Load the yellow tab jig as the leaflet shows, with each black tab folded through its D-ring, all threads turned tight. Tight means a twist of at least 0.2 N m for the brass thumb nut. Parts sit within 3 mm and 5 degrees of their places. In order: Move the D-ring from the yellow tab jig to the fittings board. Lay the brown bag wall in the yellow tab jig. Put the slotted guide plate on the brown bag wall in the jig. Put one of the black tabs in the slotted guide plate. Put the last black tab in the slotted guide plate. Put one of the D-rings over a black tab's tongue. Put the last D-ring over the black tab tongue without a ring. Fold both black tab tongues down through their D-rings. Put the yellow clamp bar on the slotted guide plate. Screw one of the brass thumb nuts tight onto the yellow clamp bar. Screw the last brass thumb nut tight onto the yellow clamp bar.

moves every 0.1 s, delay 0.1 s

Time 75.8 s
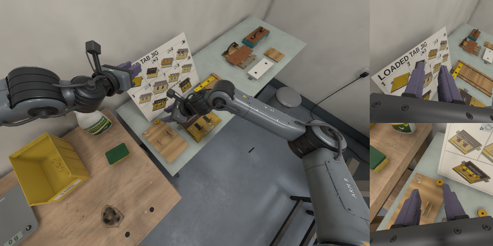C566 R476640323431571515521500598040e588593278 L453592346526545586596497473027e366548253

R550488502498516496500 L494548472475491500513e514490515
R556493501498518496500 L493553471475490500500e516492517
R556496502498518497500 L493555472477489501516e516498519
R556499502498518497500 L493556473478490501500e517503520
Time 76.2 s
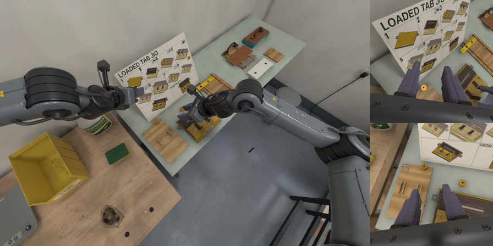C566 R498636323441575528544501590040e602589271 L450613334515572568599489489045e371544259

R557500502499518498500 L494554474479490502500
R557502503500518498500 L494554476481490502500
R558504503500518498500 L495555477482491503500
R557504502500518499500 L495555480483491503500e520516521
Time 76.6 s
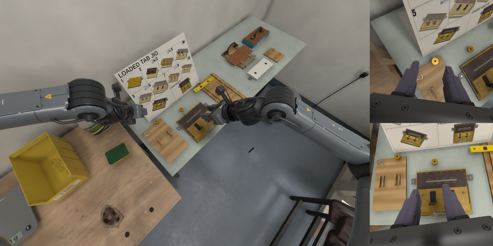C566 R523636325453577543567500574040e618587259 L447638322505590544599491508045e378548268

R557504502501518500500 L496554483485491503500
R557505502501518500500 L496551488488493503500
R558505503502518500500 L497546491490494502500
R558506503503518501500 L498534495494496501500
